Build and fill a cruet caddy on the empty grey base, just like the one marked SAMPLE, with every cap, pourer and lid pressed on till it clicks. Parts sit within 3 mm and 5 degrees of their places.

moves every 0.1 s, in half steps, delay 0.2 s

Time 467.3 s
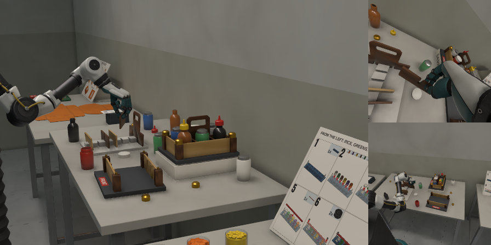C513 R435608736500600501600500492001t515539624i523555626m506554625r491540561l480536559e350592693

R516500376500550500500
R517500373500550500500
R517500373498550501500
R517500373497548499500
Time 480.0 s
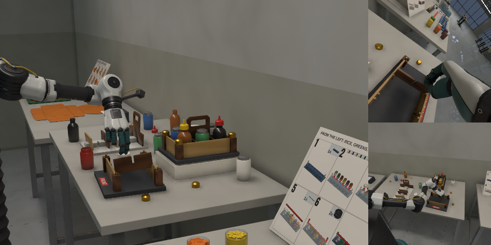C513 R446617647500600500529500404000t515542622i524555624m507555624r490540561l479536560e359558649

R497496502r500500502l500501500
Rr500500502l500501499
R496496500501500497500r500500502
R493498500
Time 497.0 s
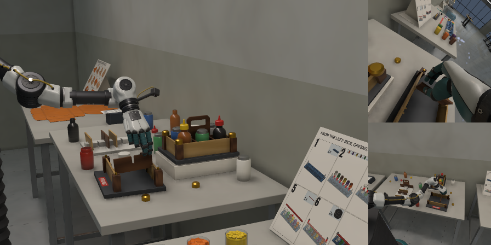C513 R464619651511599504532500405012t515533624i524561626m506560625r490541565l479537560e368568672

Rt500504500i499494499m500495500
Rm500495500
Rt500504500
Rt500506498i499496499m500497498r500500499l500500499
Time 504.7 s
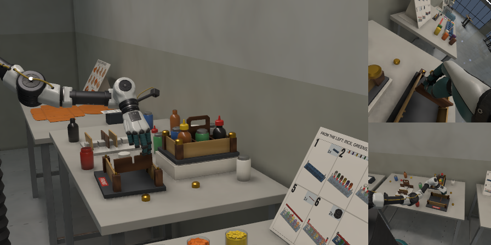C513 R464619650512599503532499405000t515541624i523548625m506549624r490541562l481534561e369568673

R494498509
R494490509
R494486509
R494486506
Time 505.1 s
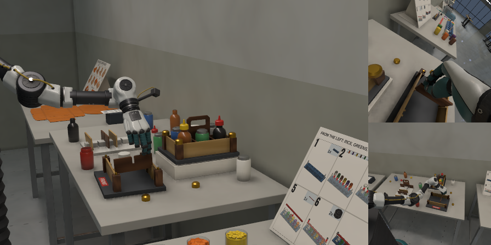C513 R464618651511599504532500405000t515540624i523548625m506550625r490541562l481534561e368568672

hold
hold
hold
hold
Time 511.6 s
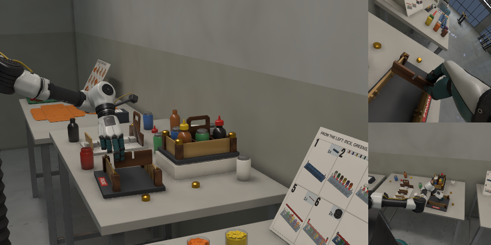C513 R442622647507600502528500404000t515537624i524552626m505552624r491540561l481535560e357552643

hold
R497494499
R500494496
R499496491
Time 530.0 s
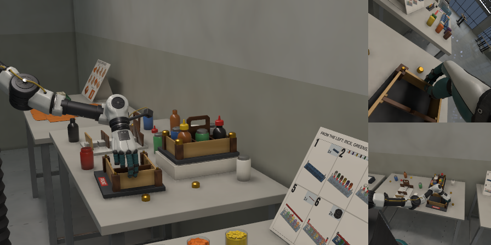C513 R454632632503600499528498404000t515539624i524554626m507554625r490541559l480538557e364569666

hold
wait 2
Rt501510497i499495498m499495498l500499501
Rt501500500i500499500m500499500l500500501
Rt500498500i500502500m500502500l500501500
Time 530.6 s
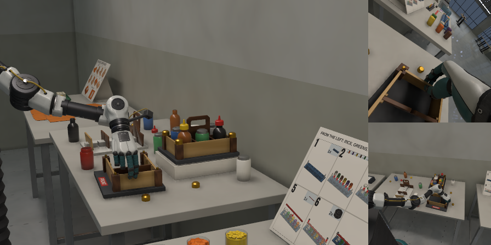C513 R454632632503600499528498404002t515538624i524554626m506555625r490541559l479537557e364569666

Rt500496500i500504500m500504500l500501499
Rt500495500i500507500m500506500r500500502l500501500
Ri500506500m500505500r500498503l500500502
Rt500498500i500503500r500498503
Rr500499503
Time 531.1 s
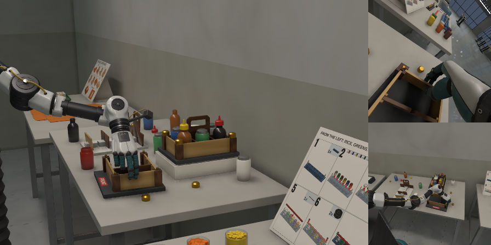C513 R454632632503600499528498404013t515533624i524561626m506560625r490540560l479539557e364569666

Rl500501501
Rr500500502
R494482502r500500502
R496464500
R496440509500496500500r500501502
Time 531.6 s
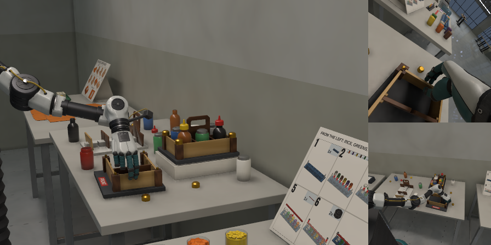C513 R454631632503600499528498404014t515532624i524561626m506561625r490539564l478539559e364569665

R494418528500492500500
R491420558500480500500
R487442596501468502500
R483468619501460502500
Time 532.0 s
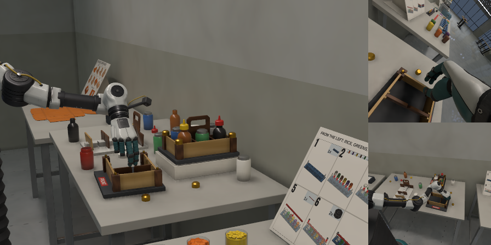C513 R454618638504600499535497406014t515532624i524561626m506561625r490540566l478539559e361560652

R483482629501456502500
R483492629501456502500
R481494631501456502500
R475494629501456502500
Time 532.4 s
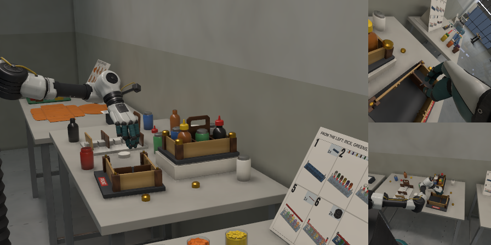C513 R450614664503600499561498421014t515532624i524561626m506561625r490540566l478539559e359559649

R472494624501456502500
R469494624501456502500
R466494626501456502500
R463494625500456500500
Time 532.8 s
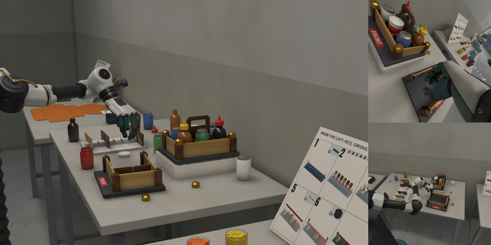C513 R445613690502600500583499445014t515532624i524561626m506561625r490540566l478539559e356572657

R462494623500458500500
R458494621500458500500
R454494622500456500500
R452494618500456500500
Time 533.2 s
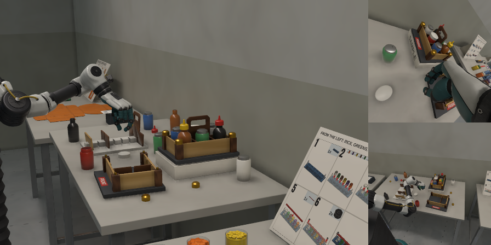C513 R437612717501600501597499474014t515532624i524561626m506561625r490540566l478539559e351587674

R449494618501456502500
R445494615498456501500
R441496613498456501500
R438506611500456500500
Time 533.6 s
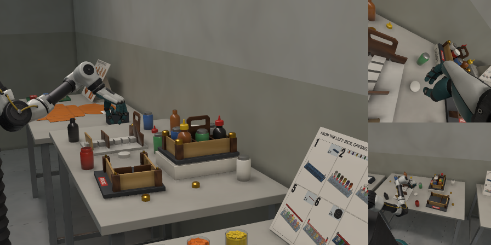C513 R427611742501600500600499506014t515532624i524561626m506561625r490540566l478539559e344596695

R439520605500456500500
R452538580500466500500
R474554540
R492550510501496502500
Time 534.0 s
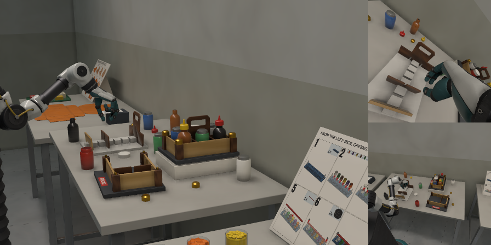C513 R415616763500600500593500536014t515532624i524561626m506561625r490540566l478539559e333600712

R499526498
hold
hold
hold
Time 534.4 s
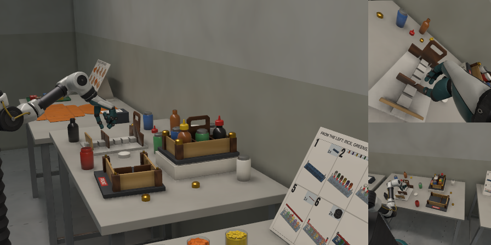C513 R414623764499600500593501537014t515532624i524561626m506561625r490540566l478539559e331601711

R497496502
hold
R500498500
hold
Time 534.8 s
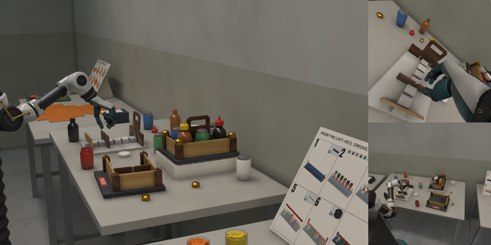C513 R414623765500600500593500537014t515532624i524561626m506561625r490540566l478539559e331601712

hold
hold
R497518499
R496538498
R496546498
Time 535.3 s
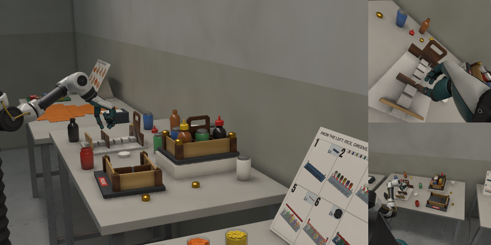C513 R414623765500600500593500537014t515532624i524561626m506561625r490540566l478539559e330601711

R497536499501500497500
R497522499
hold
hold
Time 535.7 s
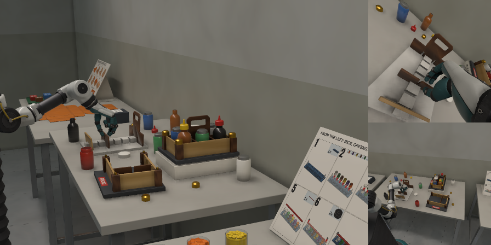C513 R414633764500600500593500537014t515532624i524561626m506561625r490540566l478539559e328602710

hold
Rt500505500i500494500m500495500
hold
Rt500505500i500493500m500495500
Rt500505500i500493500m500494500
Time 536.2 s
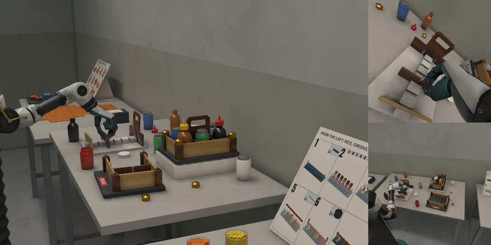C513 R414633764500600500593500537007t515536624i524557626m507558626r490540566l478539559e328602709

Rt499500500i499498499
Rt500502499i499496498m500499499
Rt501511496i498494497m499497497r500500499l501500499
Rt502519493i498491497m499494496r500500497l501500497
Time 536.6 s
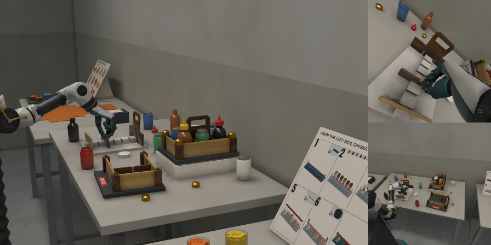C513 R414633764500600500593500537004t515535625i524554626m507554626r490540566l478539559e328602709

Rt502523491i497489496m499491495
Ri497488495r500500497
Rr500500497l500500498
Rl501501498
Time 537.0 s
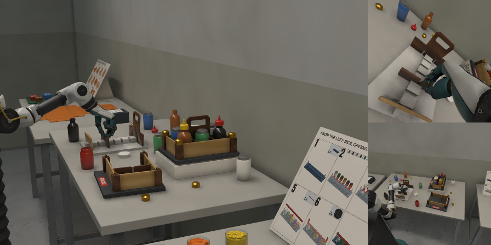C513 R414633764500600500593500537001t515538624i524554626m506554625r490540563l479539556e328602709

Rr500500497l501501498
Rr500500497l500501498
hold
Ri497490497l501499502
Rl501499502
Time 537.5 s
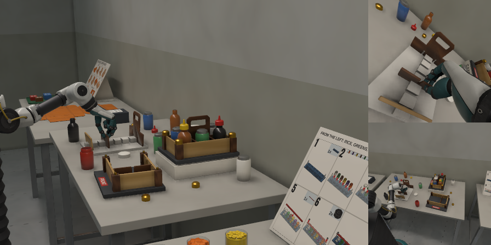C513 R414633764500600500593500537001t515538624i524554626m506554625r490540559l479541553e328602709

Ri498490496l501499502
Rl501499502
hold
Ri497490496l501499501
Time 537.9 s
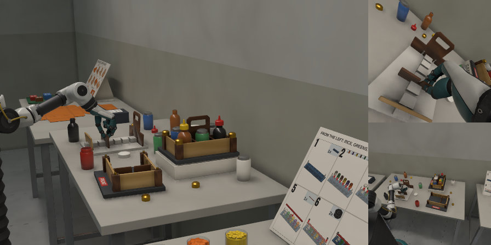C513 R414633764500600500593500537001t515538624i524554626m506554625r491540559l479539555e328602709

hold
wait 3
R498474501
R498448501
R497416499
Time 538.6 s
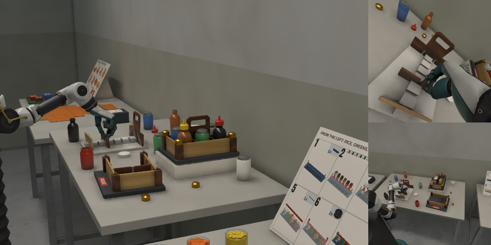C513 R414631764500600500593500537001t515538624i524554626m506554625r491540559l480538556e328602710

R499398491498504501500
R512402455500522500500
R523424412500542500500
R530456384501554502500
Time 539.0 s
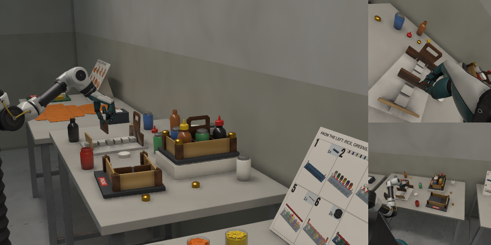C513 R415613760501600500595499531001t515538624i524554626m506554625r491540559l480538556e334600710

R535482372501560502500
R534498370500562500500
R534500370499562498500
R535502372499562498500
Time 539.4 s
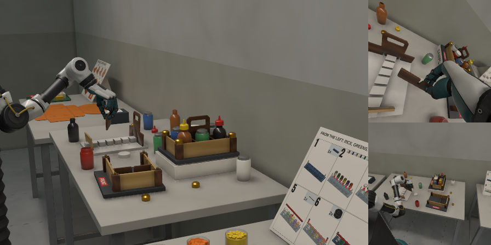C513 R422608734500600501599500489001t515538624i524554626m506554625r491540559l480538556e343596689

R536502373500562500500
R536502370500564500500
R535500372499562498500
R535502372499562498500
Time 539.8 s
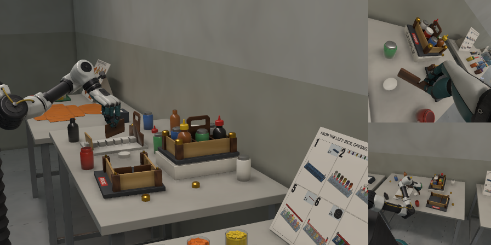C513 R430609706501600501584500446001t515538624i524554626m506554625r491540559l480538556e351583666

R534502374500562500500
R534504374500562500500
R534508379499560498500
R524522407499546498500
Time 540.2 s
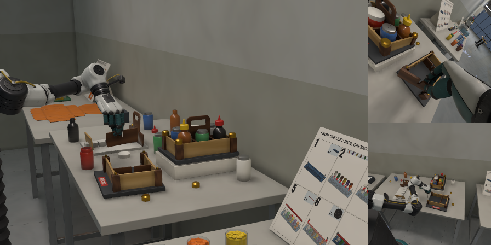C513 R438611678502600501551500414001t515538624i524554626m506554625r491540559l480538556e357566653

R513530442499530498500
R504522476
hold
R497498502
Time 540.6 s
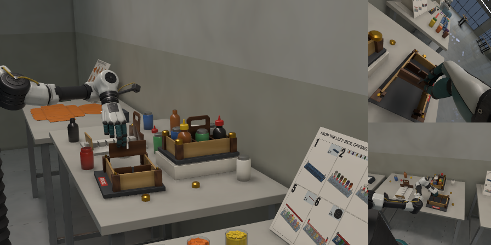C513 R442616664502600500529499404001t515538624i524554626m506554625r491540559l480538556e358567655

hold
R498496501500502500500
R499498503499504498500
R499502503497504499500
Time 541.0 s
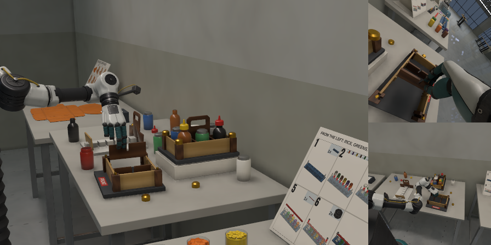C513 R442616664502600500529499404001t515538624i524554626m506554625r491540559l480538556e358567655

hold
R497498502499502498500
hold
R498496501500500500500
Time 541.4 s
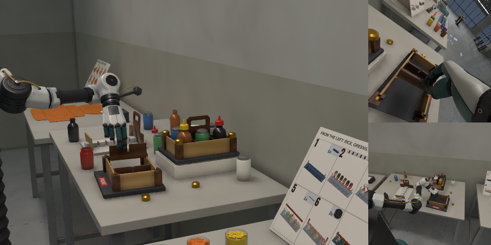C513 R442617664503600498526498404001t515538624i524554626m506554625r491540559l480538556e358569657

hold
hold
R497502502
R497510502
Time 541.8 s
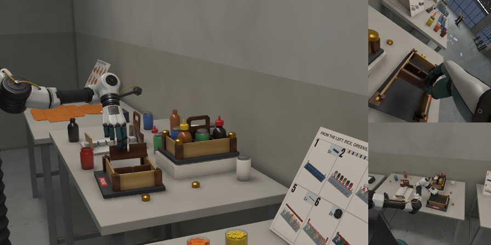C513 R442617664503600499526498404001t515538624i524554626m506554625r491540559l480538556e358570657

R498516501
R498516501
R498508501
hold
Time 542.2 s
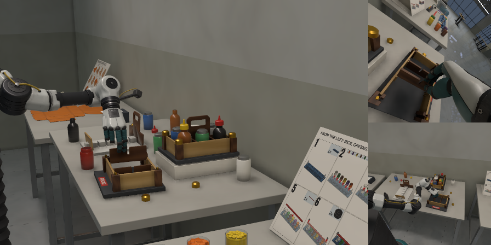C513 R442621664503600499526498404001t515538624i524554626m506554625r491540559l480538556e358572659

hold
R497504502501500497500
R496514500
R497528499
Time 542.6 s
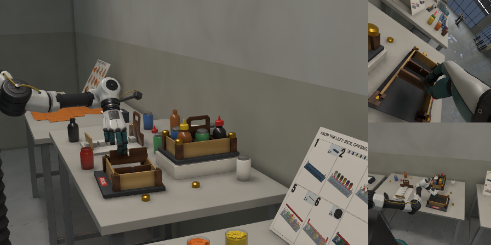C513 R442622664504600499526498404001t515538624i524554626m506554625r491540559l480538556e357572659

R498536501
R499538503
R498532501
R497518502
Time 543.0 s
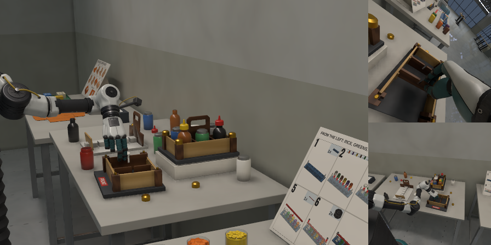C513 R442629664504600499527498404001t515538624i524554626m506554625r491540559l480538556e356577663

hold
hold
hold
R498498501t501511496i499495498m500495498l500499501
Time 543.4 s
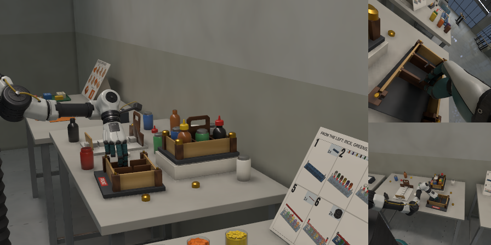C513 R442632664504600499527498404001t515539624i524554626m506554625r491540559l480538556e355578665

Rt501500500i500500501m500499500l500500501
Rt500498500i500502500m500502500l500501500
Rt500496500i500504500m500504500l500501500
Rt500496500i500505499m500505500
Ri500503499m500503500l501500500
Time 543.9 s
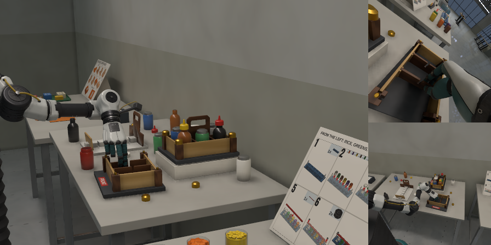C513 R442632664504600499526498404005t515536624i524555627m506556625r491540558l479539556e355578665

Rt500499500i500509499m500502500r500500501
Ri500504499r500500502l500500502
Rm500501500r500501504
Rr499500504
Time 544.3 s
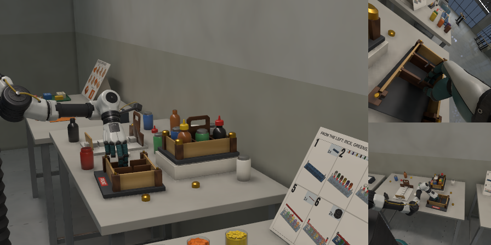C513 R442632664504600499526498404013t515533624i524562626m506560625r491540559l479539557e355578665

Ri500499500r500500504l500500501
Rr500500503l500500501
R498484501r500500502
R498466501r500500502
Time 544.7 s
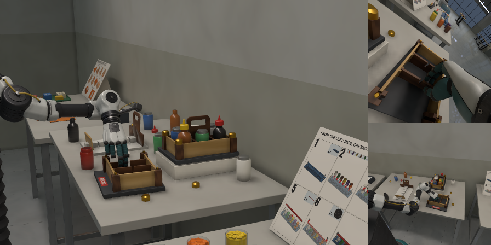C513 R442632664504600499526498404013t515533624i524561626m506561625r490540564l478539559e355578665

R497438502
R495410503500498500500
R488402526501484502500
R474416564501462502500
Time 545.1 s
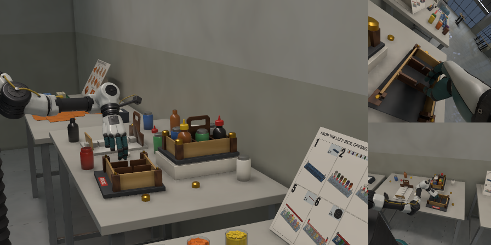C513 R442621664504600499527498404013t515533624i524561626m506561625r490540566l478539559e357571658

R459448597501442502500
R452480615499430503500
R451504621500428504500
R456512620502428503500
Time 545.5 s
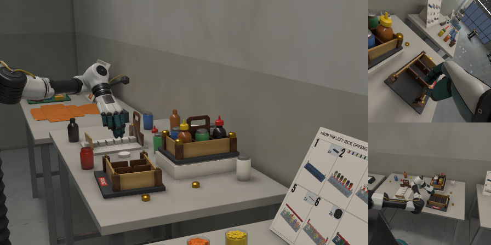C513 R435609682504600500561498421013t515533624i524561626m506561625r490540566l478539559e357561648

R457514622501426502500
R456512620500428500500
R455514619500430500500
R453512620498428501500
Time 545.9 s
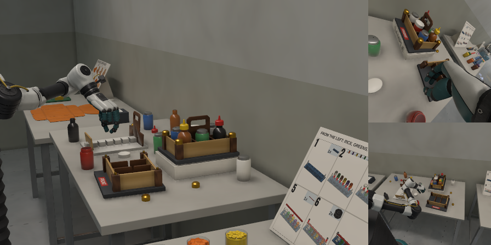C513 R426612707502600501593499462013t515533624i524561626m506561625r490540566l478539559e348578656

R455512619498426501500
R455512619500428500500
R456514618500430500500
R455518616498428501500
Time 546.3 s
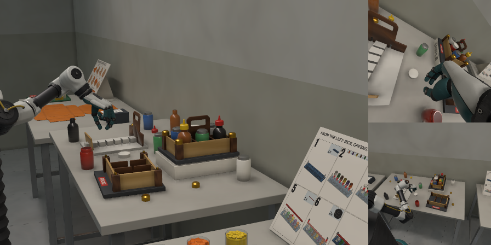C513 R416615732500600501599500514013t515533624i524561626m506561625r490540566l478539559e339594673

R462526597500440500500
R473536567500458500500
R484532534500478500500
R493516511
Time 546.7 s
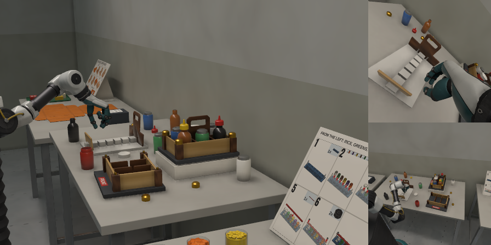C513 R409621752500600500584500554013t515533624i524561626m506561625r490540566l478539559e332601690

hold
R497498499500500500500
hold
hold
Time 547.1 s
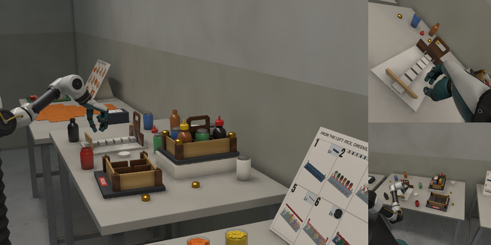C513 R408623754500600500582500557013t515533624i524561626m506561625r490540566l478539559e331602691

B501504497
B506514488
B512527476
B517540466
B520548459
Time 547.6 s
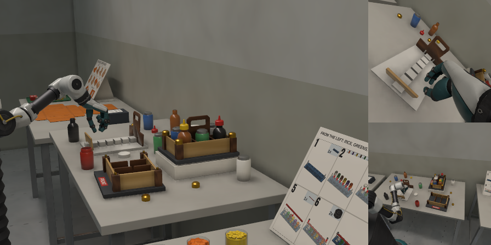C513 R407624753500600500583500555013t515533624i524561626m506561625r490540566l478539559e326602696

B522551456
B521548458
B518542463
B512530474
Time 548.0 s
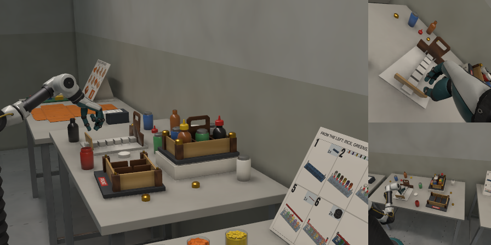C513 R400623759500600500590500545013t515533624i524561626m506561625r490540566l478539559e314602710

R504500491 B506516486
hold
hold
hold
